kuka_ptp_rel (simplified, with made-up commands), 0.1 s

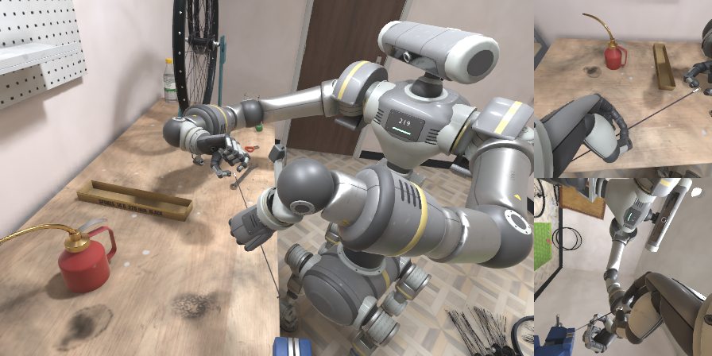R joints 69 51 -49 79 -23 81 41, 602 -168 1087, 35 88 -31, -75 46 48, 5, tips 14 27 91, 15 52 92, 6 37 62, -9 34 55, -18 32 50. L joints 95 16 -69 67 94 -80 39, 644 -54 1046, -59 -32 -74, -79 42 45, 0, tips 14 -33 91, 16 -43 92, 6 -37 57, -8 -34 51, -18 -34 47. Torso joints 223. Camera 938 215 1413, -64 -55 -54, -71 69 13

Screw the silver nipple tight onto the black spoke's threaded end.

R: PTP_REL {A1 2.69, A2 -0.25, A3 -0.80, A4 0.47, A5 -5.48, A6 2.91, A7 -7.06}
R: GRIP(5.2)
L: PTP_REL {A1 0.09, A2 0.03, A3 0.03, A4 0.09, A5 0.00, A6 -0.03, A7 0.07}
